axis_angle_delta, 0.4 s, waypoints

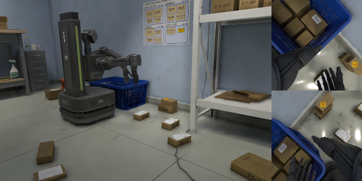R 411 -203 352, 13 83 -55, 16 -56 -81, 31, tips 58 74 73, 27 113 88, 5 122 93, -18 114 89, -40 96 78. L 412 -193 353, 14 -82 -55, -16 -57 81, 31, tips 58 -74 73, 27 -113 89, 5 -122 93, -18 -114 89, -40 -96 77. Base. Camera -989 -1639 673, 69 69 -22, 70 -71 -3

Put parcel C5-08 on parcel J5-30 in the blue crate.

right position: 0.0 0.0 0.0; rotation: -0.57 0.82 0.11 0.1; thumb: 0.0 0.0 0.0; middle: 0.0 0.0 0.0; ring: 0.0 0.0 0.0; little: 0.0 0.0 0.0
left position: 0.0 0.0 0.0; rotation: 0.90 -0.44 -0.01 0.1; thumb: 0.0 0.0 0.0; index: 0.0 0.0 0.0; middle: 0.0 0.0 -0.1; ring: 0.0 0.0 0.0; little: 0.0 0.0 0.0
base: -2.5 -5.2 0.3
